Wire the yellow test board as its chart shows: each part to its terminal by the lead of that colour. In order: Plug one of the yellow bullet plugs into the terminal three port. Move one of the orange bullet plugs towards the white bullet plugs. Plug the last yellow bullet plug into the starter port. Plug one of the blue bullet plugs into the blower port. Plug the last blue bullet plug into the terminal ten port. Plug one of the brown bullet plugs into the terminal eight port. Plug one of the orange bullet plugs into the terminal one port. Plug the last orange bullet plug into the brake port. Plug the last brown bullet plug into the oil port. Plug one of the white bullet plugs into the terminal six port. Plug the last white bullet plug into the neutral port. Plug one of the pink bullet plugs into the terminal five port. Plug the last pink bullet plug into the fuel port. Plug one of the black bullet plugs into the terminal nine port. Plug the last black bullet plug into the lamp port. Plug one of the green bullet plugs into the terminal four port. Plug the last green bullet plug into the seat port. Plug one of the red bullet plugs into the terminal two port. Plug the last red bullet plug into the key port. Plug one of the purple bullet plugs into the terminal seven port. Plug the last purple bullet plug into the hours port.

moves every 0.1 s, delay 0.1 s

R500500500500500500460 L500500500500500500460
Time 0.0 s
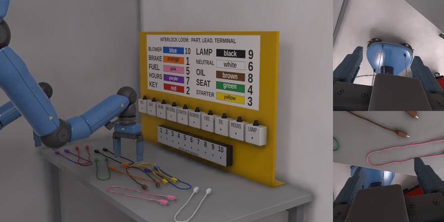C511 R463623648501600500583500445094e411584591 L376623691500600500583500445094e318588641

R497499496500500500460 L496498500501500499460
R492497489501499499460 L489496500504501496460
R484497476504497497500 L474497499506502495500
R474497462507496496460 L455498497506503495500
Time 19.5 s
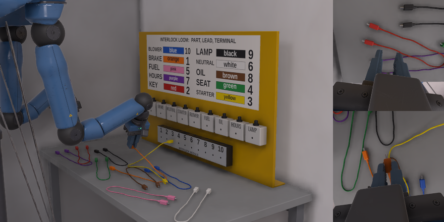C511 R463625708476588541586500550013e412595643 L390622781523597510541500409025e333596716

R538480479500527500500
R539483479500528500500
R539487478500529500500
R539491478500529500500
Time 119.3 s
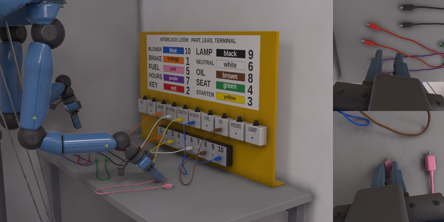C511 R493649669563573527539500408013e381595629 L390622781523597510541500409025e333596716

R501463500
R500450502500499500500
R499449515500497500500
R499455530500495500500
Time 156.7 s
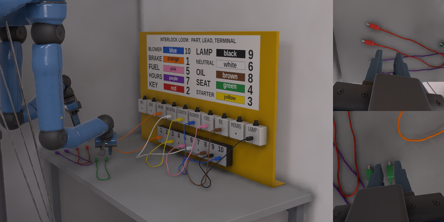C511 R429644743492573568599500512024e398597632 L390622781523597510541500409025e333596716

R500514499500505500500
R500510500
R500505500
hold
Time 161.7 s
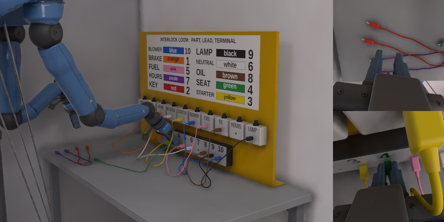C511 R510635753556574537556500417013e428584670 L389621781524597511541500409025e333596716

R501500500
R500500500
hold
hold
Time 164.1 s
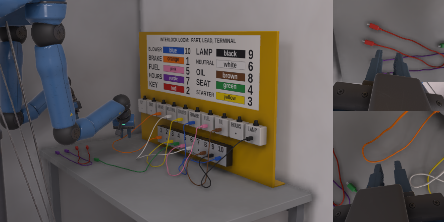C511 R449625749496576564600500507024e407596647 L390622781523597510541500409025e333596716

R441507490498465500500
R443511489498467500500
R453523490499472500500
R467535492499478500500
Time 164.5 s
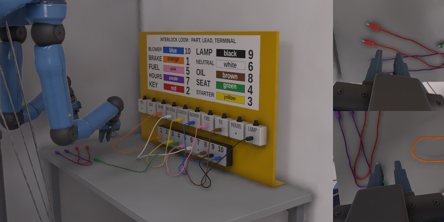C511 R424629744467579552584499554024e405596645 L390622781523597510541500409025e333596716

R483533496499487500500
R495524499500495501500
R500513499
R501504499500500500500
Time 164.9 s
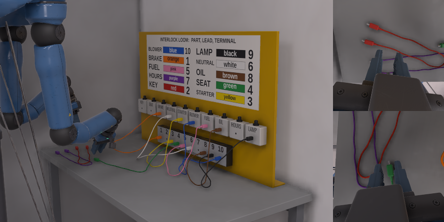C511 R418642742458579546574500567024e405596645 L390622781523597510541500409025e333596716

hold
hold
R500503499
R501507499
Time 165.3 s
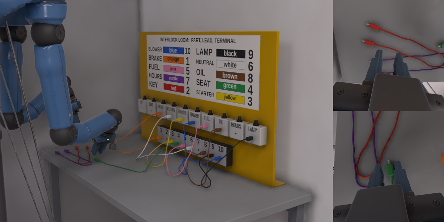C511 R418643742459579546574500567024e405596645 L390622781523597510541500409025e333596716

R501513499
R501516499
R501514499
R500509500
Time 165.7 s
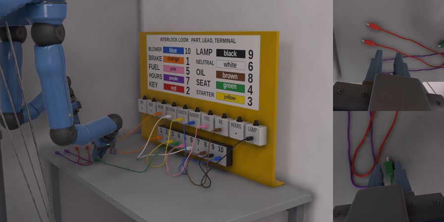C511 R418649742459579546574500567024e405596645 L390622781523597510541500409025e333596716

R500504500
R500501500
hold
hold
R500500500500500500476
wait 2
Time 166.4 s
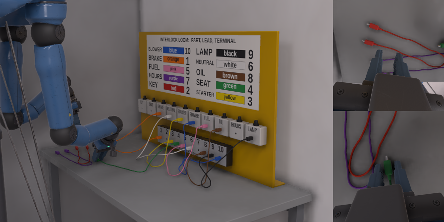C511 R418650742459579546574500567024e405596645 L390622781523597510541500409025e333596716

hold
hold
hold
R500495500
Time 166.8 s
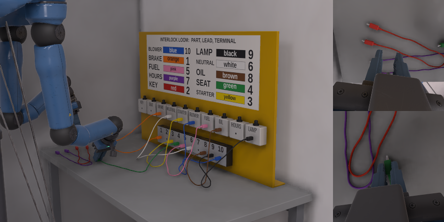C511 R418650742459579546574500567013e405596645 L390622781523597510541500409025e333596716

R500486500
R500473500
R499457500
R500446500500504500500
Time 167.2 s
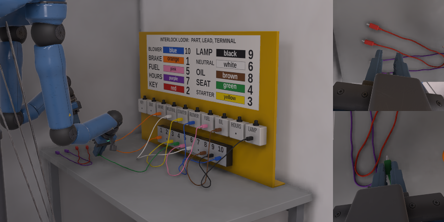C511 R418641742459579546574500567013e405596645 L390622781523597510541500409025e333596716

R501442501500512500500
R504443506500520500500
R509447512500525501500
R515458522500529501500
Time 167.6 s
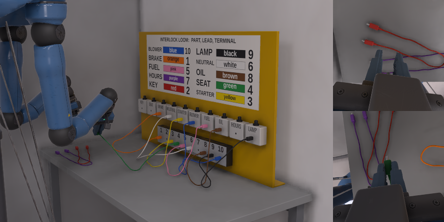C511 R420616744470579554587499549013e404596644 L390622781523597510541500409025e333596716

R523474535500532500500
R527486542500533500500
R529493542500533500500
R529496541500534499500
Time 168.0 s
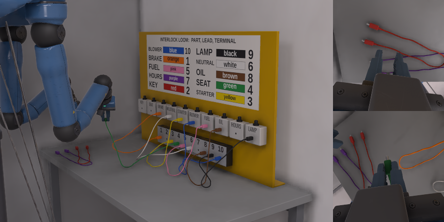C511 R430606759498579561600500502013e406595653 L390622781523597510541500409025e333596716

R528496540500534499500
R529495540500534500500
R530495540500533500500
R533498539500532499500
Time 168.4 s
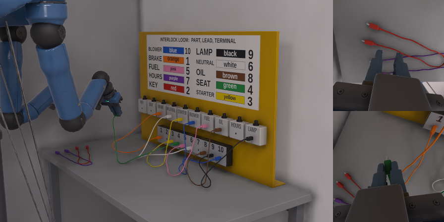C511 R443604777529579554588501453013e408589670 L390622781523597510541500409025e333596716

R539500537499530499500
R543502534500525500500
R546504530500519500500
R540505523500512500500
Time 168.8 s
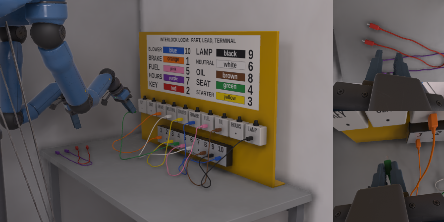C511 R460604793549579538561500421013e412575692 L390622781523597510541500409025e333596716

R529503515
R516502508
hold
R501500500500500500500
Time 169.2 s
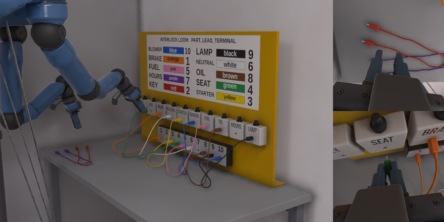C511 R471605799551579534556500417013e419564702 L391622781523597510541500409025e333596716

R500501499
hold
hold
hold
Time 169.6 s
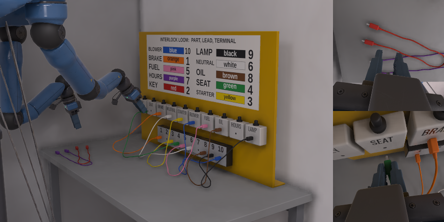C511 R471605799551579534556500417013e419564702 L390622781523597510541500409025e333596716

R505501503
R509501506500500499500
R510500507
R509500507
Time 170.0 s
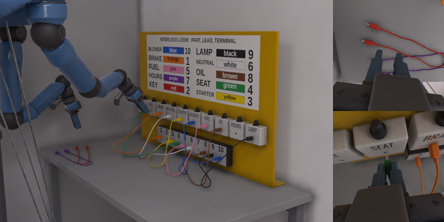C511 R473606801552578534555499417013e420561704 L390622781523597510541500409025e333596716

R510500507
R513499508
R515500509
R513501508
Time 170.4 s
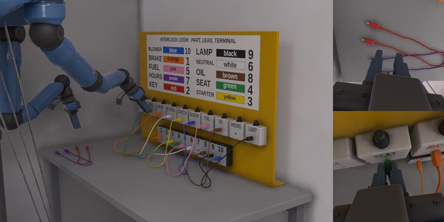C511 R476606803551579534556499417013e422555708 L390621781523597511541500409025e333596716

R512501507
R511501506
R506501503
R501501500502500498500
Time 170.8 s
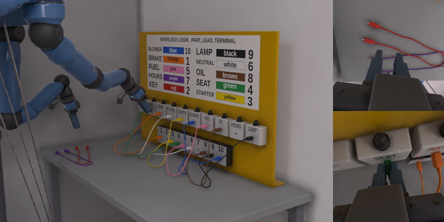C511 R476606803551580533556499417013e423553709 L389621781524597511541500409025e333596716

R500501499
hold
hold
hold
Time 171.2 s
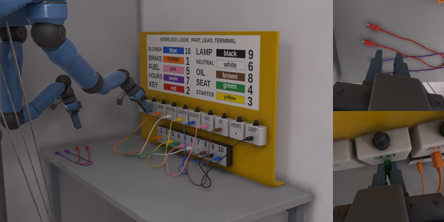C511 R476606803552578535556500417013e422557707 L391622781523597510541500409025e333596716

R501500500500500500511
hold
hold
hold
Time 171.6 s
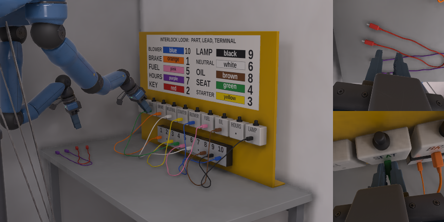C511 R476606803552578535556500417013e422557707 L390622781523597510541500409025e333596716

hold
hold
R499499499 L500500501500499500500
R493495496 L503500504501496499500
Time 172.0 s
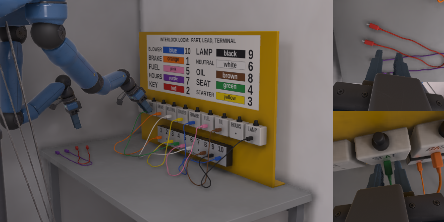C511 R476606803552578535556500417024e422557707 L390622781523597510541500409025e333596716

R485490490 L506501508502491497500
R474482481 L510504512503482494500
R465477472499499501500 L512507516505474492500
R473485457498499502500 L512508518508469492500
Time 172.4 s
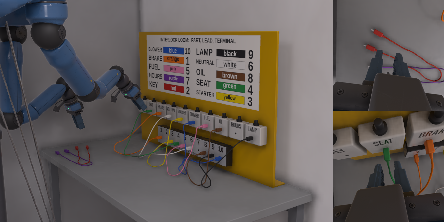C511 R468600797551578535556500417024e418565702 L394623786526595519559500419025e333596716

R487498443498499503500 L511507518510466492500
R498508435497498504500 L510508516511466492500
R503512434496498504500 L508510515512466494500
R505513435496498505500 L505513514512466496500
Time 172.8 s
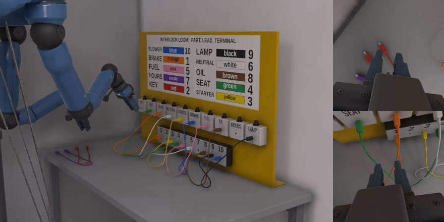C511 R462599772547582534558500419024e414581685 L398627794520587545591500458025e329596715

R505514435496497506500 L502515511512466497500
R505514435495497505500 L498519507512467498500
R505514435495498505500 L496523503512470500500
R505514434495498506500 L497523501508480500500
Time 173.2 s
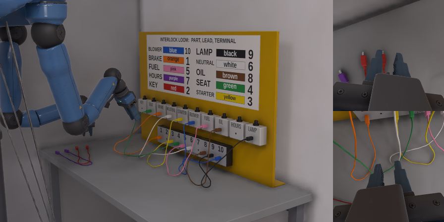C511 R465605743539587530562500421024e412591664 L399635798495576564600501507025e332596720

R506514434495497506500 L498519500503492500500
R506513434495497506500 L499511500
R505513434495497505500
R505514434495497505500
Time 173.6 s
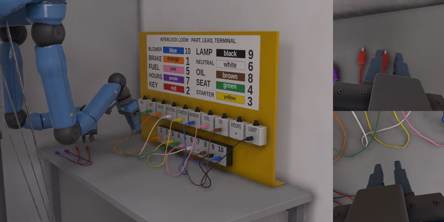C511 R467611715529592526565501424024e408596646 L398642798486573567598501520025e335597722

R505514434495498505500
R505513435495498504500
R506513435496498504500
R506513437497499503500
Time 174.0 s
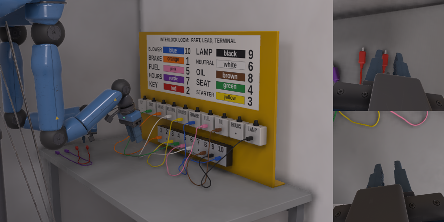C511 R469617686522595521568500427024e398597634 L398642798486573567598500520025e335597722

R505513440497499502500
R504510454497499501500
R503507470498500501500
R502504486 L500501500
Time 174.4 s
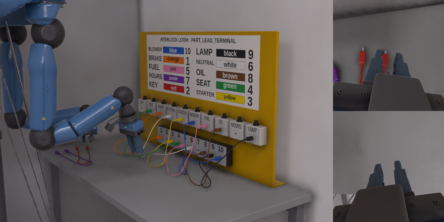C511 R471621663519596519570500428024e390596632 L398642798486573567598500520025e335597722

R501501496
R501500499 L500500500
hold
hold
hold
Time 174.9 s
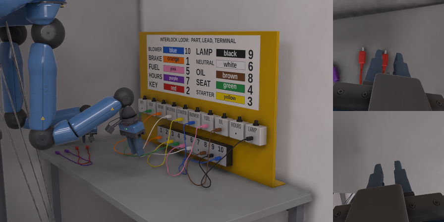C511 R471622661518597518569500428024e389596632 L398642798486573567598500520025e335597722

L499503498500499499500
L498507497500498499500
L498512498499497500500
L498516499499496500500
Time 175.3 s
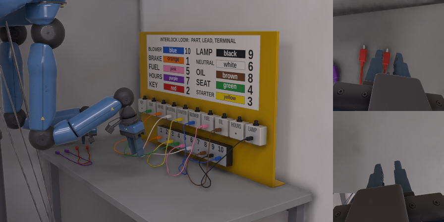C511 R471622661519597518569500428024e389596632 L397644797485573566598500522025e335597722

L499514499
L500509500
L500504500
L500501500
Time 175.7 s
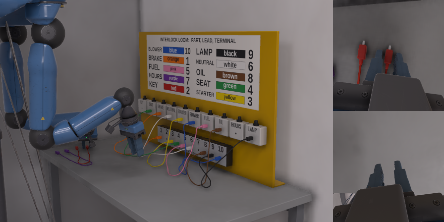C511 R471622661519597518569500428024e389596632 L397650797483574565597500525025e336597723

hold
hold
L500500500500500500476
hold
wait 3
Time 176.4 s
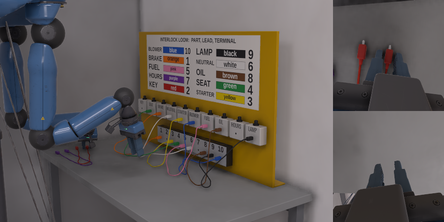C511 R471622661519597518569500428024e389596632 L397650797484574565597500525016e336597723

hold
L500495500
L500486499
L501472498
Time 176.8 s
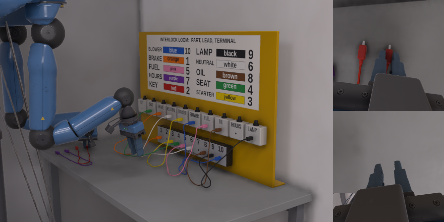C511 R471622661519597518569500428024e389596632 L397648797484574565597500524013e336597723

L502456498
L503445497500504500500
L504440496500510500500
L514447491500516500500
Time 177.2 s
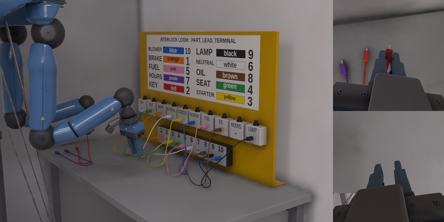C511 R471622661519597518569500428024e389596632 L398628796487574566598499520013e335597722

L530461481501521500500
L543477472501524501500
L550490467500525501500
L553498466500527500500
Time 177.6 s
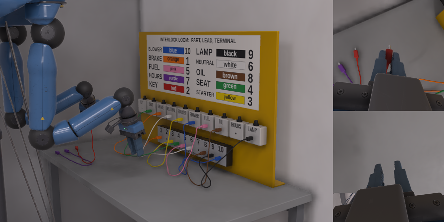C511 R471622661519597518569500428024e389596632 L413613786508574567599500488013e336597723

L553501465500528499500
L552502464500528499500
L552502464500528499500
L552503464500527500500
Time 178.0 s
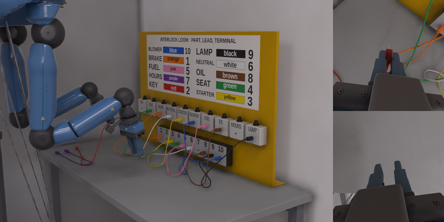C511 R471622661519597518569500428024e389596632 L436613771535573559586500449013e340597725

L554504465499525500500
L556508472499522499500
L558515483500518499500
L556522499500513500500
